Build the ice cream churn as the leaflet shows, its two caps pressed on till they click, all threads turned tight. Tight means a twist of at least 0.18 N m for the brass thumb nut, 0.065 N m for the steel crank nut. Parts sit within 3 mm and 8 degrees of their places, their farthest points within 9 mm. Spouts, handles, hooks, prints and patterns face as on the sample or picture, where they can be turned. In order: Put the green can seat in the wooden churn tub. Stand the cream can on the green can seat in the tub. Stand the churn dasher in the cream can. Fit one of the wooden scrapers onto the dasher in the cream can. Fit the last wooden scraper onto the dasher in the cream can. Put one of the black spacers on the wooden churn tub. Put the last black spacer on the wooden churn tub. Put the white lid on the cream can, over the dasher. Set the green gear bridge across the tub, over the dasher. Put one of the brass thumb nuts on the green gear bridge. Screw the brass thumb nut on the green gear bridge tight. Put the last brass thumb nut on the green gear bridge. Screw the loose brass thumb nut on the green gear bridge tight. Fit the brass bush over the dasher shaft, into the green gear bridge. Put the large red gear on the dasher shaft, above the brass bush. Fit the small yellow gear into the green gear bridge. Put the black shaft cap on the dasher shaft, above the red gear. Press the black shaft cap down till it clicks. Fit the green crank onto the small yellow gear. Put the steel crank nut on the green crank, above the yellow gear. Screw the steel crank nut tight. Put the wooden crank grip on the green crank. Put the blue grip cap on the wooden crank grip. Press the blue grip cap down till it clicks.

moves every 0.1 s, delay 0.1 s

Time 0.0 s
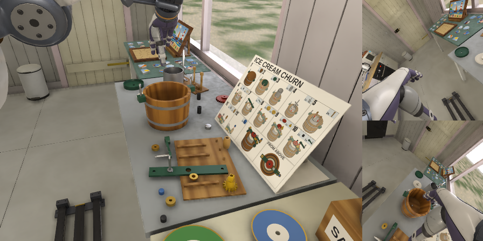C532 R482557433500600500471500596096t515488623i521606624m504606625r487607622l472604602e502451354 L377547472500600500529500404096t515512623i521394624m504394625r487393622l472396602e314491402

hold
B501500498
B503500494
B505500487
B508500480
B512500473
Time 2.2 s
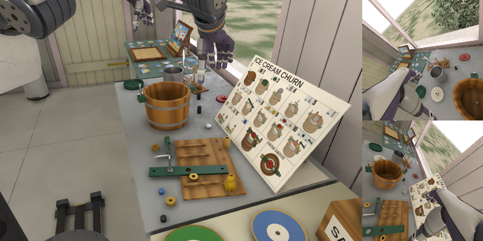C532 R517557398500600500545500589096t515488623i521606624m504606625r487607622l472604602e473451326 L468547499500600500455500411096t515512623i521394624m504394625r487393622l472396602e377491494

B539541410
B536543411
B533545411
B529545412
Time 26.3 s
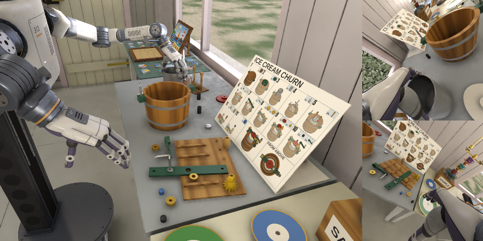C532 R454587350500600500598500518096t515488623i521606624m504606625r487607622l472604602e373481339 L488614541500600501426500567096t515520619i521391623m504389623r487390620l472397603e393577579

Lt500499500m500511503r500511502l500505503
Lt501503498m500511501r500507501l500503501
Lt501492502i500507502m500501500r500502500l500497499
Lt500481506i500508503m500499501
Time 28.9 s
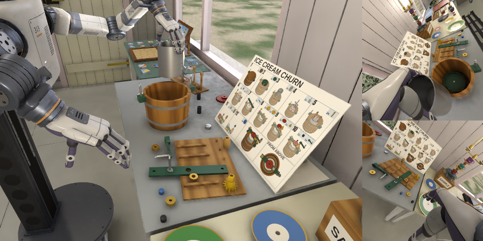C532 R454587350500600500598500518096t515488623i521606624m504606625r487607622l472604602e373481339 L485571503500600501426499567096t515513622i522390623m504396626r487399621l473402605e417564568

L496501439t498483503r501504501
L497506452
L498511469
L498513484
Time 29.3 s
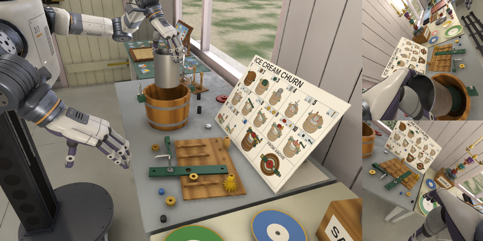C532 R454587350500600500598500518096t515488623i521606624m504606625r487607622l472604602e373481339 L483573478500600502426498567096t515513622i522390623m504396626r488400622l473402605e428564555

hold
L499501499
hold
hold
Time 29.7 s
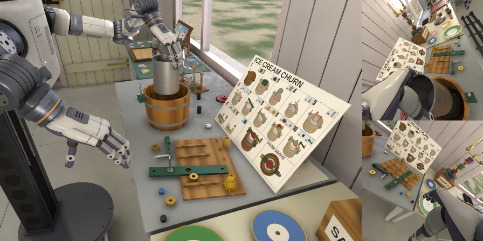C532 R454587350500600500598500518096t515488623i521606624m504606625r487607622l472604602e373482339 L483576476500600502426499567096t515513622i522390623m504396626r488400622l473402605e428566554

L499504499502501499500
L498511500504501499500
L498524500
L499533500
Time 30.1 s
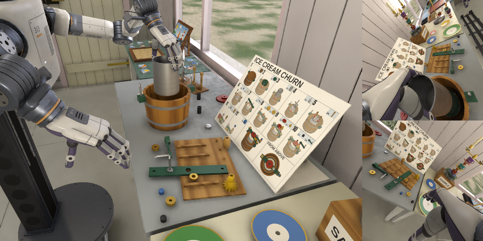C532 R454587350500600500598500518096t515488623i521606624m504606625r487607622l472604602e373482339 L483578476500600504426498568096t515513622i522390623m504396626r488400622l473402605e428566554

L500544500t498484503m499510501r501503500
L500547500500500499500
L499543500
L499533500
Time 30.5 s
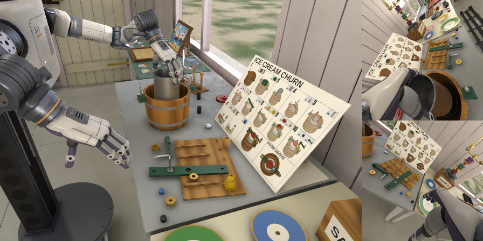C532 R454587350500600500598500518096t515488623i521606624m504606625r487607622l472604602e373482339 L483596476501600505426497568096t515513622i522390623m504396626r488399622l473402605e422576555

L499520500
L500512500
L500507500t498485502i499519505r500504501
L500506500
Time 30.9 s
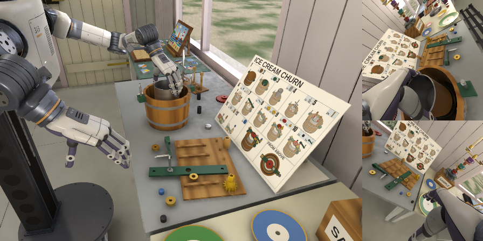C532 R454587350500600500598500518096t515488623i521606624m504606625r487607622l472604602e373482339 L483604476501600505426498568096t515513622i522390623m504396626r488399622l473402605e420579556

L499506500
L499505500
L499503499i499517505m500512501
hold
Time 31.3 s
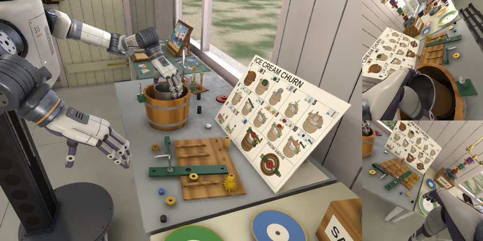C532 R454587350500600500598500518096t515488623i521606624m504606625r487607622l472604602e373482339 L483608476501600505426497568096t516511623i521392623m504395626r487399622l473402605e419581556

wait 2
L500501500t498493502i500510504m500506501r501502500l500499500
Lt500499500i500501500m500500501r501500500l500499500
Lt500501500i500498499m500498499r500498500l500498499
Lt500502500i500496498m500496498r500496500l500497498
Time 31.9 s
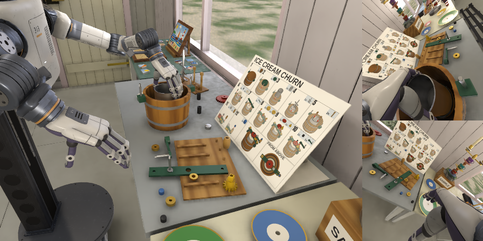C532 R454587350500600500598500518096t515488623i521606624m504606625r487607622l472604602e373482339 L483608476502600505426498568096t516514622i522389622m504394626r488398622l473401605e419581556

Lt500506498i500493496m500492495r500490497l500490494
L500500500t500505497i500496496m500493495r500492497l499490494
Lt500502498i499501500m500498499r500495498
Li499506503l499498498
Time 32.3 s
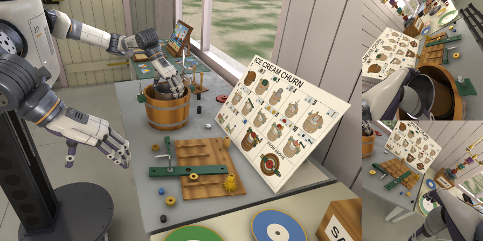C532 R454587350500600500598500518096t515488623i521606624m504606625r487607622l472604602e373482339 L483608476501600505426498568096t516521620i521384618m504387621r488389619l472391599e419581556

L500493500t499497500
L500480500t500498501
L500469500
L500467500
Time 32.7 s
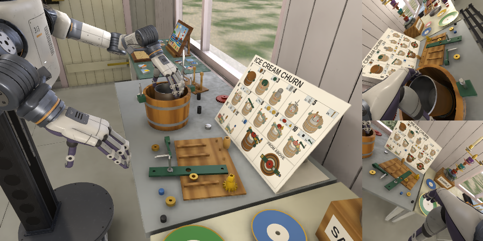C532 R454587350500600500598500518096t515488623i521606624m504606625r487607622l472604602e373482339 L483602476501600505426498568096t515518620i521389621m504388623r488388619l472391599e421578555

L500475500t500499500
L500487500
hold
hold
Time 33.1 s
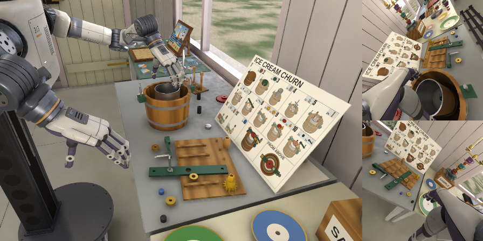C532 R454587350500600500598500518096t515488623i521606624m504606625r487607622l472604602e373482339 L483595476501600505426498568096t515517620i521389621m504388623r488388619l472391599e423576555

hold
Lm500502500
Lt500499501i499501501m500517500r500509502l500501501
Lt500497502i497503502m500547489r500541498l502520508
Lt500496502i495505502m502560466r502566473l505553502
Lt500496502m502545454r502556452l507565474
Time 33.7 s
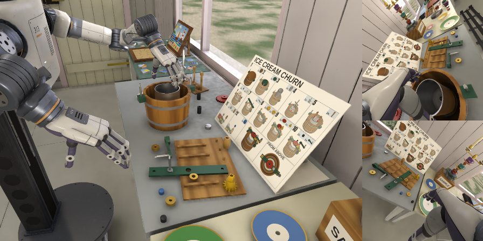C532 R454587350500600500598500518096t515488623i521606624m504606625r487607622l472604602e373482339 L483595476501600505426498568096t515516621i519390622m504411622r487404621l472397602e423576555

Lr503527453l505544456
Lr501505474l503516464
Lm500501495
Ll501500497
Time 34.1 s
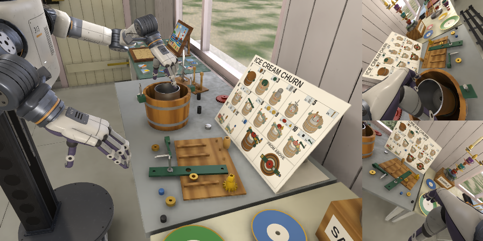C532 R454587350500600500598500518096t515488623i521606624m504606625r487607622l472604602e373482339 L483595476501600505426498568072t515513623i516395624m506456576r490460569l478461566e423576555

Lr500500499l501500498
R501500500501500499500 Lr500500499
R504501501502500498500 Ll500500498
R507501501504501496500 Ll500500498
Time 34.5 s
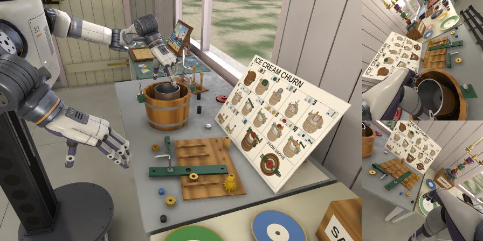C532 R454587350501600501598499518096t515488623i521606624m504606625r487607622l472604602e372483338 L483595476501600505426498568072t515512623i516395624m506456574r490460566l479462562e423576555

R509502501506501494500
R512502501507502493500
R515504503509502491500
R519505504510502490500
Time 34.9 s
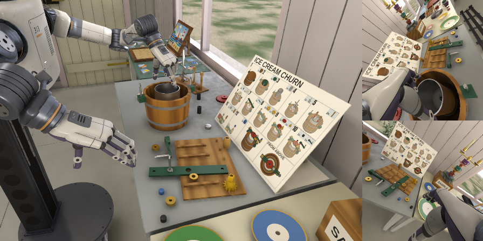C532 R459588351510599510598489515096t515488623i521606624m504606625r487607622l472604602e369490331 L483595476501600505426498568072t515512623i516395624m506456574r490460566l479462560e423576555

R523506507511502489500 Ll500499499
R526507508511502489500 L500500499
R529508512511502489500
R532509515511501489500e512549477
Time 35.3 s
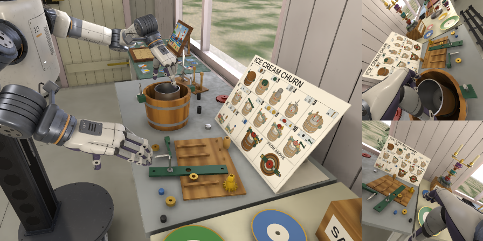C532 R469591354524594523596473510096t515488623i521606624m504606625r487607622l472604602e369506322 L483595476501600505426498568072t515512623i516395624m506456574r490460566l478461559e423576555

R535509520510501490500e515554478
R538510526510500491500
R541511534509499492500
R545511544508496493500e543558489
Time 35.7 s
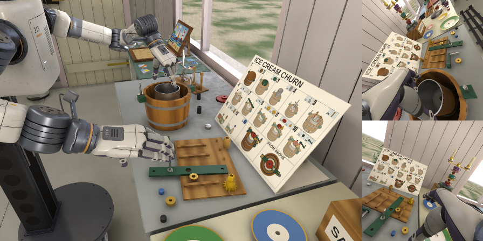C532 R481593362534588534592462506096t515488623i521606624m504606625r487607622l472604602e373520316 L482595476501600505426498568072t515512623i516395624m506456574r490460566l478461559e423575555

R543508547504495495500e545547495
R541504554502493496500e553541502
R538500560499490497500
R535497564496488497500e560523514 Le500501500
